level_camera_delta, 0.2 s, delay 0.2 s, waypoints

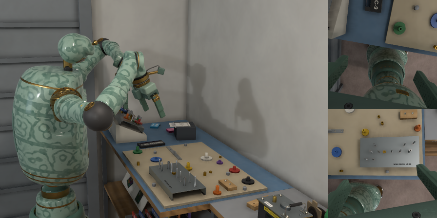R -38 355 1403, 34 92 21, 53 0 -85, 110. L -199 427 1822, 0 100 0, 30 0 -95, 110. Base. Camera 680, 0 24 97, 100 0 0

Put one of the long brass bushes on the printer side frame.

R498509500500500499500 L499509500500501499500
